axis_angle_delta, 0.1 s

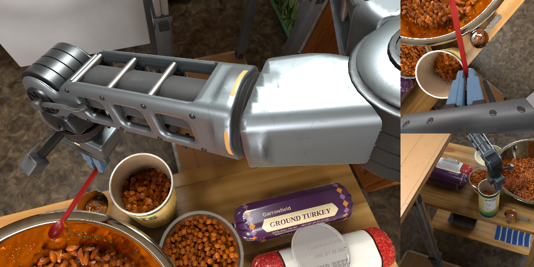R 532 -458 311, 12 -10 -99, -64 -77 0, 8. Camera 741 -336 838, -38 13 -92, 26 97 3

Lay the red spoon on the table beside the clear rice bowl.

position: 0.8 0.0 -1.8; rotation: -0.69 -0.72 0.01 5.3; gripper: 0.6
